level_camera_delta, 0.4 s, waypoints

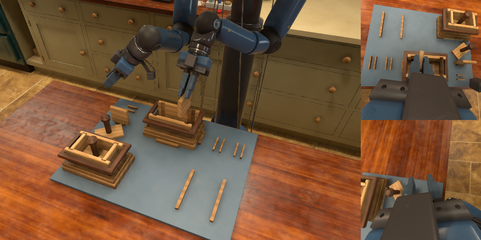R -246 558 796, -68 73 6, 8 0 100, 32. L 12 528 679, -32 74 -59, -89 -1 46, 11. Base. Camera 719, 0 69 73, 100 0 0

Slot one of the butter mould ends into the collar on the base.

R503510494500511499500 L518505490499489499489 B500500500
